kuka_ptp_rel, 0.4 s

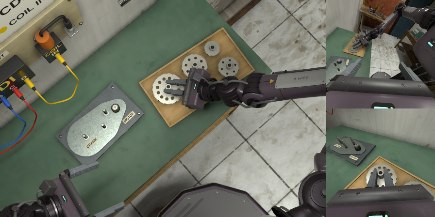R joints 67 72 -115 107 10 -8 -108, 519 -238 42, 69 43 -58, 53 -85 0, 18. L joints 93 63 -92 110 -47 53 -108, 412 77 310, -29 -84 -46, -94 15 32, 110. Torso joints 730. Camera 313 -8 1366, 13 -13 -98, -70 -72 0

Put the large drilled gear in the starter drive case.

R: PTP_REL {A1 2.06, A2 2.79, A3 1.26, A4 3.51, A5 -3.28, A6 -0.80, A7 0.26}
R: GRIP(0.2)
L: PTP_REL {A1 0.00, A2 0.17, A3 0.05, A4 0.21, A5 0.02, A6 -0.04, A7 0.04}
